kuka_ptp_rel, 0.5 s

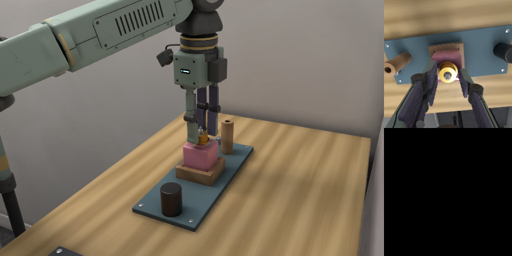R joints 10 106 -77 84 -75 104 -109, 677 305 105, 0 0 -100, 11 -99 0, 35. Torso joints 577. Camera 1062 -166 388, -59 69 -42, 76 65 -2

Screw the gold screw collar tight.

PTP_REL {A1 0.22, A2 1.13, A3 -1.19, A4 0.03, A5 1.18, A6 -1.09, A7 -28.72}
GRIP(18.2)
